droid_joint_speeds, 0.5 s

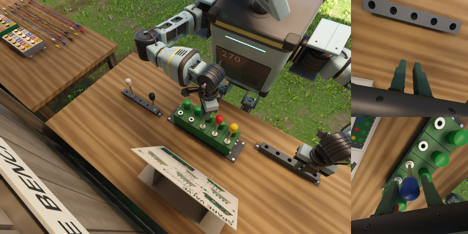R joints 110 15 -84 104 94 -95 -48, 401 -2 231, -1 1 -100, -68 -74 0, 42. L joints 95 82 -79 121 88 -89 38, 374 408 171, 0 -1 -100, 1 100 -1, 14. Torso joints 472. Base. Camera 811 170 904, -41 -33 -85, -59 81 -3

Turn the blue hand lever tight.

[-0.03, 0.00, 0.03, 0.00, -0.02, -0.03, -2.16, 0.62, 0.00, 0.00, 0.00, 0.00, 0.00, 0.00, 0.00, 0.87, 0.000, 0.000, 0.000, 0.000]
